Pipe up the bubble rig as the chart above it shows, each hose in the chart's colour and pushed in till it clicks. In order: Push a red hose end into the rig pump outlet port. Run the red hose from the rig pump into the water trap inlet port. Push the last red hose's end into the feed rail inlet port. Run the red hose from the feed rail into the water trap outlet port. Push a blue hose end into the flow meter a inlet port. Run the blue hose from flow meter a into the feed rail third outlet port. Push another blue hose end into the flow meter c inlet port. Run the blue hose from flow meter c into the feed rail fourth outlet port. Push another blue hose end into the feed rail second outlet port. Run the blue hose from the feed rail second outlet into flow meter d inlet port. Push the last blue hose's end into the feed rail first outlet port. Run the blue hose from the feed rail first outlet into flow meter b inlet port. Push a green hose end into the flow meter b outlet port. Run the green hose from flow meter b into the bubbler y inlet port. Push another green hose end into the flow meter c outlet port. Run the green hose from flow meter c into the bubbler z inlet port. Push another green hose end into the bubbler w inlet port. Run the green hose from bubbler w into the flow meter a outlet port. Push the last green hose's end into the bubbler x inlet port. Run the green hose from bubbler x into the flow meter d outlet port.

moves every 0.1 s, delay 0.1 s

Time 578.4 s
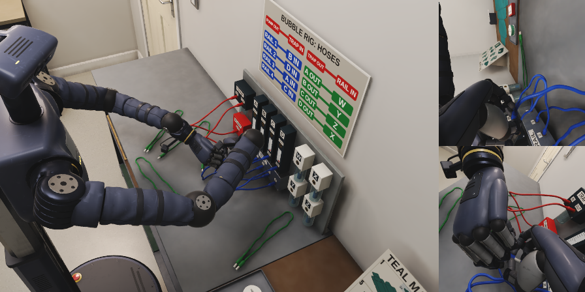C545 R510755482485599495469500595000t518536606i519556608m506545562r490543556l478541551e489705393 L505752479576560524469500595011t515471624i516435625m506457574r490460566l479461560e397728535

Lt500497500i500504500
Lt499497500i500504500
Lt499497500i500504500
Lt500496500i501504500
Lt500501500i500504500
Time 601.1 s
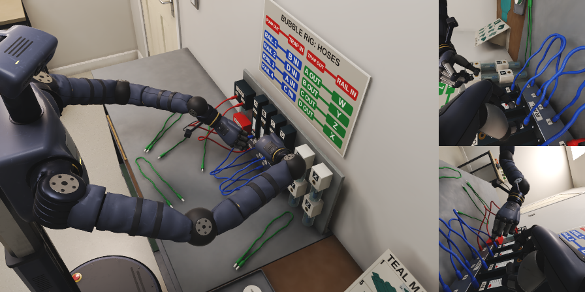C545 R542730468516579559433466565012t517528606i517566608m506544574r490541566l478539560e491704379 L523746495566568532456500590012t515472624i515434625m507456574r490460566l478461559e410718534

L469493485
L477498489
L485500493
L493500496
hold
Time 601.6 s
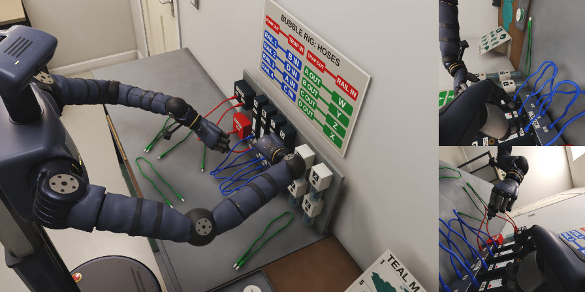C545 R542730468516579559433466565012t517528606i517566608m506544574r490541566l478539560e491704379 L507742488566568532456500590012t515472624i515434625m507456574r490460566l478461559e402721538

hold
hold
R495503500498503501500i500499500 L491501500
R489507500496506501500 L480502501
R481512499495509502500e495509473 L468504503
R476514499494512503500e493509468 L461506504
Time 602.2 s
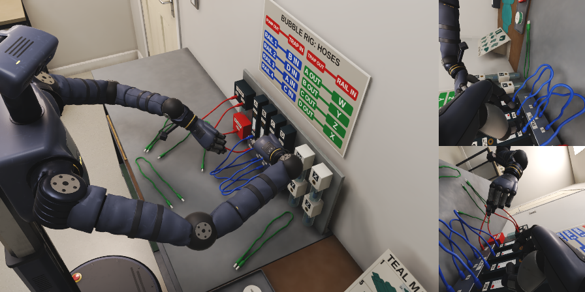C545 R539732468519582554437467571011t517528606i517566608m506544574r490541566l478539560e490707373 L502743488566568532456500590012t515472624i515434625m507456574r490460566l478461559e395723541

R472516498493515504500 L456510509
R471517499493516504500 L457515516
R470518499493517505500 L467522526
R470519500493517506500 L481527534
R471519500494517506500 L495525534
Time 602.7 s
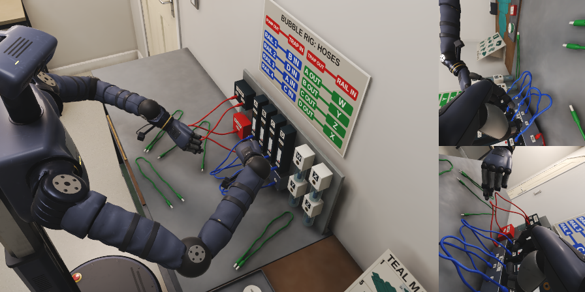C545 R526740467525589539460474588011t517528606i517566608m506544574r490541566l478539560e487709360 L482750495566568532456500590012t515472624i515434625m507456574r490460566l478461559e377722547

R472519499495517507500 L503521528
R473519498495517508500 L506514520
R473518498495517508500 L505509513
R473518498495517508500 L502505506
R473518498496517508500
